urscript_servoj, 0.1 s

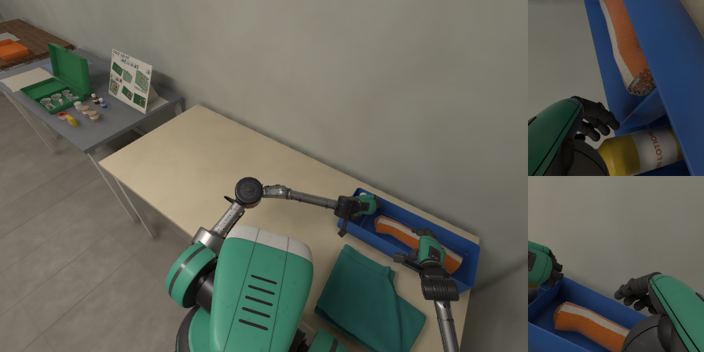R joints 96 85 -48 121 77 -55 42, 585 -280 1004, 40 27 -87, 91 1 42, 91, tips 15 -6 124, 21 99 126, 4 100 125, -13 100 122, -28 98 106. L joints 131 7 -108 74 59 -46 7, 735 -79 904, 69 34 -65, -44 90 0, 70, tips 15 -5 124, 21 -89 126, 4 -90 125, -12 -89 122, -28 -91 109. Torso joints 90. Base. Camera -19 -140 1761, 54 41 -74, 61 -79 1
servoj([1.6718, 1.4775, -0.8398, 2.1042, 1.3507, -0.9639, 0.7394]) # right
rq_move(13) # right
set_thumb([0.015, -0.006, 0.124]) # right
set_index([0.021, 0.099, 0.126]) # right
set_middle([0.004, 0.100, 0.125]) # right
set_ring([-0.013, 0.100, 0.122]) # right
set_little([-0.028, 0.098, 0.106]) # right
servoj([2.2901, 0.1244, -1.8844, 1.2956, 1.0383, -0.8109, 0.1250]) # left
rq_move(70) # left
set_thumb([0.015, -0.005, 0.124]) # left
set_index([0.021, -0.089, 0.126]) # left
set_middle([0.004, -0.090, 0.125]) # left
set_ring([-0.012, -0.089, 0.122]) # left
set_little([-0.028, -0.091, 0.109]) # left
set_torso([0.090])
set_base([0.000, 0.000, 0.0000])

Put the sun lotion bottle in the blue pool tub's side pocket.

rq_move(14) # right
set_middle([0.004, 0.099, 0.125]) # right
set_little([-0.028, 0.100, 0.105]) # right
rq_move(61) # left
set_thumb([0.015, -0.002, 0.124]) # left
set_index([0.021, -0.090, 0.125]) # left
set_middle([0.004, -0.091, 0.125]) # left
set_ring([-0.012, -0.091, 0.122]) # left
set_little([-0.028, -0.093, 0.108]) # left
set_base([0.000, 0.000, 0.0002])
